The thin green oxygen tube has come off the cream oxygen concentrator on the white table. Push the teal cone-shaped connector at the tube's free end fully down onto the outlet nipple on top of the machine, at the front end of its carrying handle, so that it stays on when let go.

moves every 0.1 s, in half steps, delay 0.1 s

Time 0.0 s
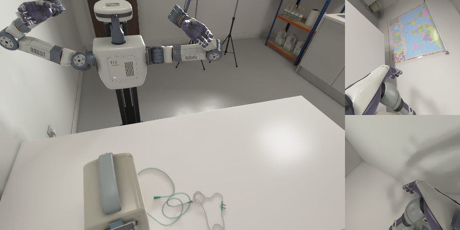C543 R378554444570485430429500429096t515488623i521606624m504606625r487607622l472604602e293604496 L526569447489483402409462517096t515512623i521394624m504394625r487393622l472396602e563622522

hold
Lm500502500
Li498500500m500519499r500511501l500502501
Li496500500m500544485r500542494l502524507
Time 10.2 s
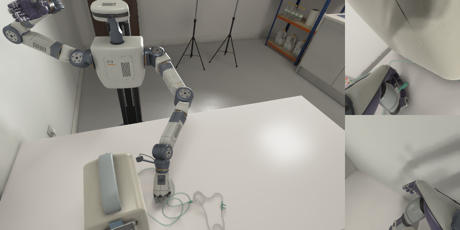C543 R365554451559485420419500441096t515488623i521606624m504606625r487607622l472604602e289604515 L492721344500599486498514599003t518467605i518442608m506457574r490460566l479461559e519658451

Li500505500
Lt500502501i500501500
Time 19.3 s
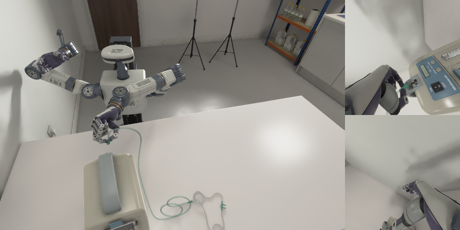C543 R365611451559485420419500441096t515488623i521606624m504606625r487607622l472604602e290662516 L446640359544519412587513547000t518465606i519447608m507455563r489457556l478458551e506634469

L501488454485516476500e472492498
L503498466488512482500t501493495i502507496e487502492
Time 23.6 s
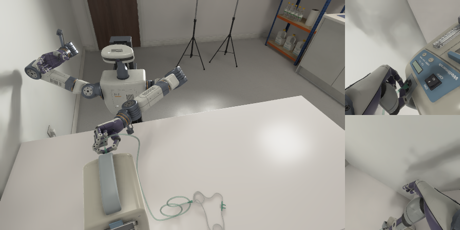C543 R365611452559485420419500441096t515488623i521606624m504606625r487607622l472604602e289662515 L445642349521499402598500521000t515465606i519447609m506455563r490457556l478458551e508637466

L503532492502506500500
L503536490502508498500
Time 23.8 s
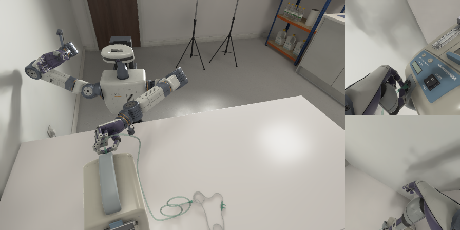C543 R365611452559485420419500441096t515488623i521606624m504606625r487607622l472604602e289662515 L445643349518499402598500518000t515464606i519447609m507455563r490457556l478458551e509639466

L503534490502508498500
L503536490t505481489i504520485m500500499
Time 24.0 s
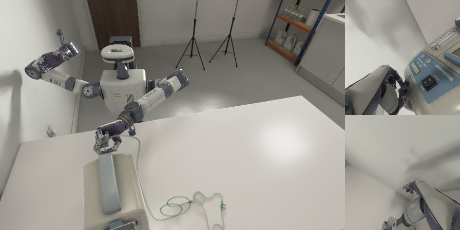C543 R365611452559485420419499441096t515488623i521606624m504606625r487607622l472604602e289662515 L445644349516499401599500516000t514464606i519447609m507455563r490457556l478458551e511640465

hold
L504532488502502500500
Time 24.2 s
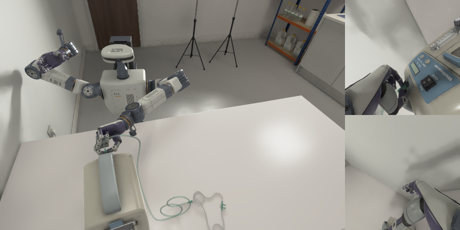C543 R365611452559485420419499441096t515488623i521606624m504606625r487607622l472604602e289662515 L445644349515499401599500515000t513464606i519447609m507455563r490457556l478458551e512641465

L504532488
hold
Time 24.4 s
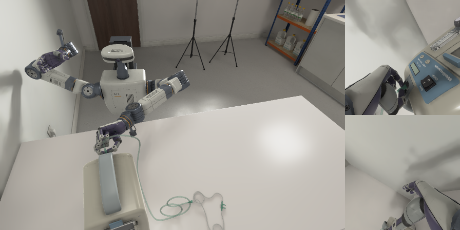C543 R365611452559485420419499441096t515488623i521606624m504606625r487607622l472604602e289662515 L445644349514499401599501514000t513464606i519447610m507455562r490457556l478458551e512642464

hold
L503524490
L501518492
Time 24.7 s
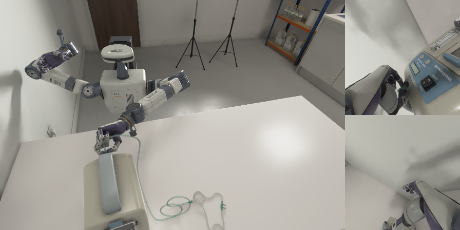C543 R365611452559485420419499441096t515488623i521606624m504606625r487607622l472604602e289662515 L445644349514499401599501514000t513464606i519447610m507455562r490457556l478458551e513642464

L501510494
L501504496502500498500
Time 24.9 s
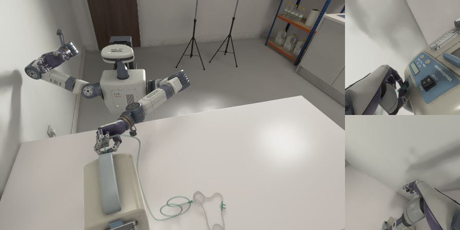C543 R365611452559485420419499441096t515488623i521606624m504606625r487607622l472604602e289662515 L445644349514499401599501514000t513464606i519447610m507455562r490457556l478458551e512641465

L500500498
L500496498
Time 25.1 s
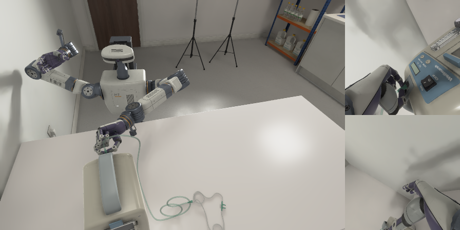C543 R365611451559485420419500441096t515488623i521606624m504606625r487607622l472604602e289662515 L445644349514500401599500514000t513464606i519447609m507455562r490457556l478458551e511640465

hold
hold
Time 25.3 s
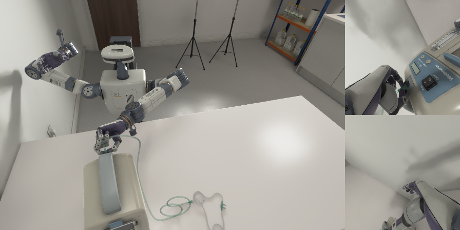C543 R365611451559485420419500441096t515488623i521606624m504606625r487607622l472604602e290662515 L445644349514501401599500514000t514464606i519447609m507455562r490457556l478458551e511639466

hold
L500502500t503490495i502511493
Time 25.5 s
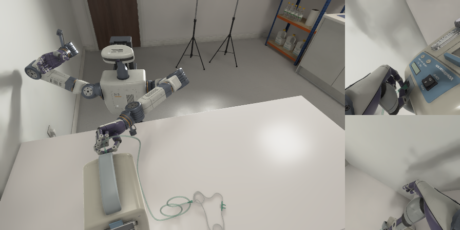C543 R365611451559485420419500441096t515488623i521606624m504606625r487607622l472604602e290662515 L445643349514501401599500514000t515464606i519447609m507455562r490457556l478458551e511639466

L500506500t499500500i500501500
Lt500502500i500498500
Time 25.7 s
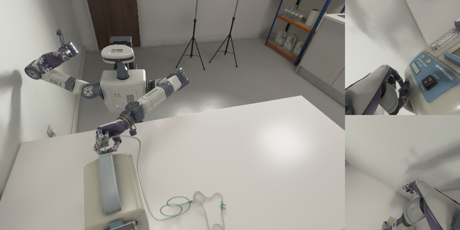C543 R365611451559485420419500441096t515488623i521606624m504606625r487607622l472604602e290662516 L445643349514500401599500514000t515464607i519447609m507455562r490457556l478458551e511639466

L502506498t500504501i500496500
Lt501510499i499487498m500501503r500501502l500501501
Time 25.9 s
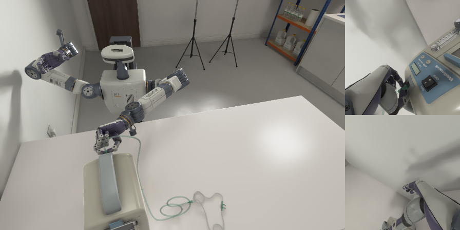C543 R365611451559485420419500441096t515488623i521606624m504606625r487607622l472604602e289662516 L445644349514500401599500514000t514466607i519446610m507455562r490457556l478458551e511640466

L500504500t501521501i498476497m500501507r500502504l500500503
L497502510t500525502i498479498m500502507r500501503l500501503
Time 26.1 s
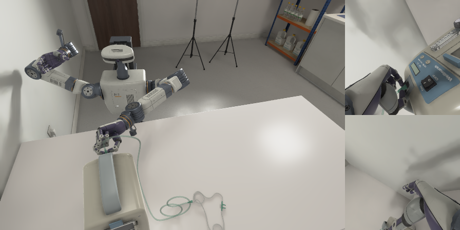C543 R365611451559485420419500441096t515488623i521606624m504606625r487607622l472604602e289662516 L445644349514500401599500514005t514468606i519442609m507456563r490458557l478458551e511640466

L493502521t502519501i498488499m500501507r500503504l501502506
L487502537t502504499i499498500m500500505r500501505
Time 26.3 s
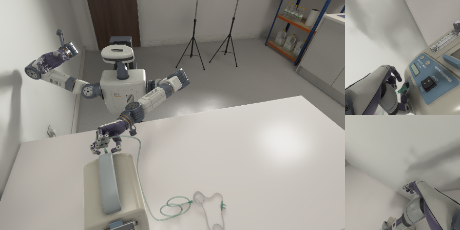C543 R365611451559485420419500441096t515488623i521606624m504606625r487607622l472604602e289662515 L445644350514500401599500514029t514484608i517425607m507457568r490459560l478459554e512640466

L481500552t501494498m500499504l500500503
L477496565t501493498r500499503l500500502
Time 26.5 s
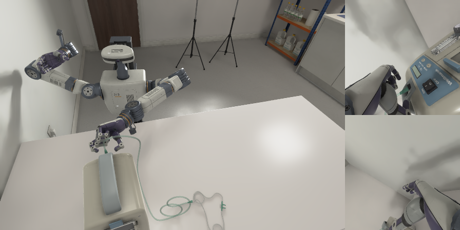C543 R366611451559485420419500441096t515488623i521606624m504606625r487607622l472604602e289662515 L444645353514500401599500514036t515491608i516422607m507457572r490461562l479461557e513639467

L471490575r500500502
L470486581
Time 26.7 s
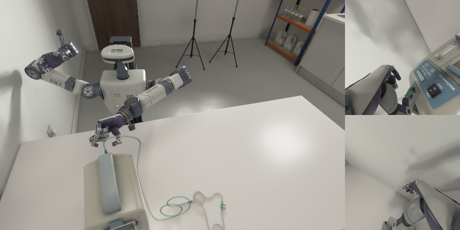C543 R365611451559485420419500441096t515488623i521606624m504606625r487607622l472604602e289662515 L442644359514500401599500514030t516485607i516423607m507457574r490460564l478460558e515637470

L473484579r500500501
L477486563
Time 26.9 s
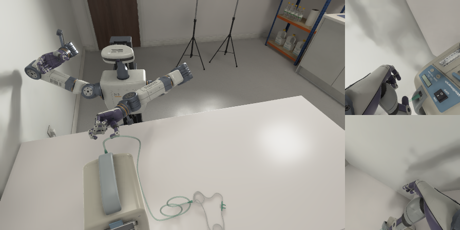C543 R365611451559485420419500441096t515488623i521606624m504606625r487607622l472604602e289662515 L438643368514500401599500514029t516484607i516423607m507456574r490460565l478461559e516634474

L481488546
L490494525
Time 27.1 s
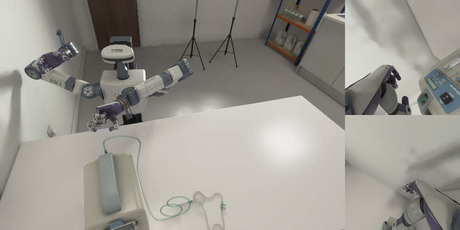C543 R365611451559485420419500441096t515488623i521606624m504606625r487607622l472604602e289662515 L436641375514500401599500514029t516484607i516423607m507456574r490460566l478461559e516632478

hold
hold
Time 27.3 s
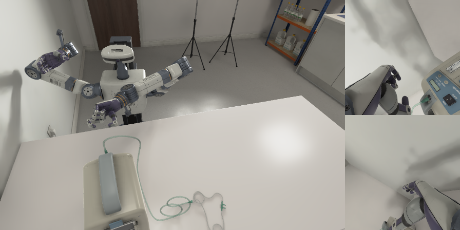C543 R365611451559485420419500441096t515488623i521606624m504606625r487607622l472604602e289662515 L435640378514500401599500514029t516484607i516423607m507456574r490460566l478461559e516630480

hold
hold
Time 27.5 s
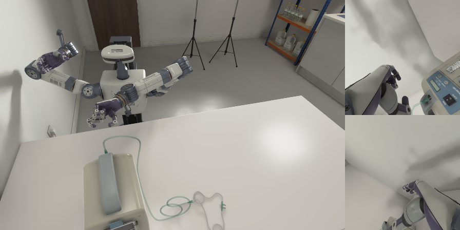C543 R365611451559485420419500441096t515488623i521606624m504606625r487607622l472604602e289662515 L435640378514500401599500514029t516484607i516423607m507456574r490460566l478461559e516630480

hold
hold
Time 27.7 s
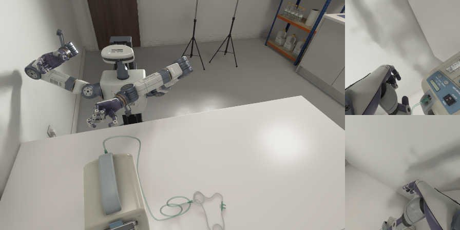C543 R365611451559485420419500441096t515488623i521606624m504606625r487607622l472604602e289662515 L435640378514500401599500514029t516484607i516423607m507456574r490460566l478461559e516630480

hold
hold
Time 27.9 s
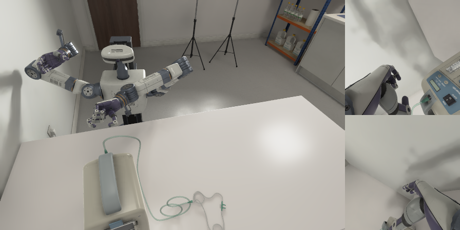C543 R365611451559485420419500441096t515488623i521606624m504606625r487607622l472604602e289662515 L435640378514500401599500514029t516484607i516423607m507456574r490460566l478461559e516630480

hold
hold
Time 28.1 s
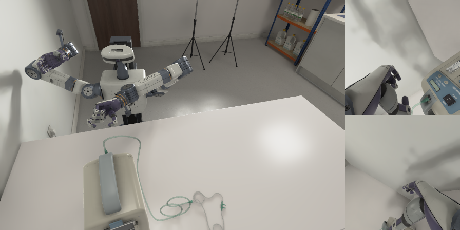C543 R365611451559485420419500441096t515488623i521606624m504606625r487607622l472604602e289662515 L435640378514500401599500514029t516484607i516423607m507456574r490460566l478461559e516630480

hold
hold
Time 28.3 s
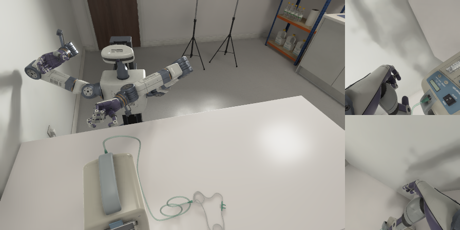C543 R365611451559485420419500441096t515488623i521606624m504606625r487607622l472604602e289662515 L435640378514500401599500514029t516484607i516423607m507456574r490460566l478461559e516630480

done
